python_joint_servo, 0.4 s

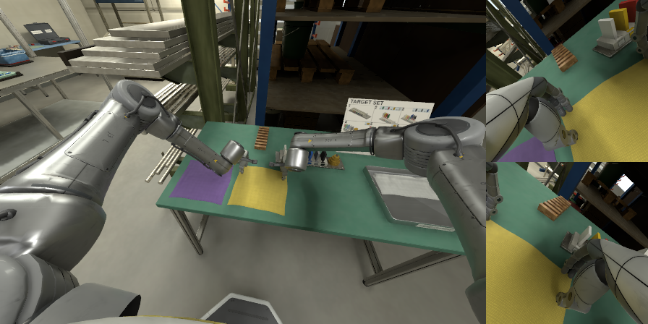R joints 84 36 -101 80 -130 50 -92, 707 -89 22, 2 0 -100, 100 -4 2, 35, tips 14 25 134, 25 76 135, 7 77 136, -11 43 72. L joints 89 39 -125 95 29 -41 119, 713 115 22, 2 0 -100, -100 3 -2, 35, tips 14 -26 134, 25 -76 135, 7 -77 135, -11 -44 71. Torso joints 733. Base. Head 10 44. Camera 138 15 635, 70 13 -70, 18 -98 0
right.servo_j([1.461, 0.634, -1.762, 1.398, -2.269, 0.868, -1.614])
right.gripper.move(0.035)
right.move_thumb(0.014, 0.025, 0.134)
right.move_index(0.025, 0.076, 0.135)
right.move_middle(0.007, 0.077, 0.136)
right.move_ring(-0.011, 0.043, 0.072)
left.servo_j([1.549, 0.676, -2.185, 1.665, 0.512, -0.720, 2.081])
left.gripper.move(0.035)
left.move_thumb(0.014, -0.026, 0.134)
left.move_index(0.025, -0.076, 0.135)
left.move_middle(0.007, -0.077, 0.135)
left.move_ring(-0.011, -0.044, 0.071)
torso.move(0.733)
base.move(0.000, 0.000, 0.000)
head.move(0.176, 0.768)

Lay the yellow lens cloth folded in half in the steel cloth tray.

right.servo_j([1.458, 0.630, -1.763, 1.397, -2.276, 0.868, -1.607])
right.gripper.move(0.036)
right.move_index(0.026, 0.077, 0.135)
right.move_middle(0.007, 0.077, 0.135)
left.servo_j([1.541, 0.673, -2.183, 1.657, 0.508, -0.719, 2.082])
left.move_thumb(0.015, -0.025, 0.134)
left.move_index(0.026, -0.077, 0.135)
left.move_middle(0.007, -0.076, 0.135)
head.move(0.176, 0.771)
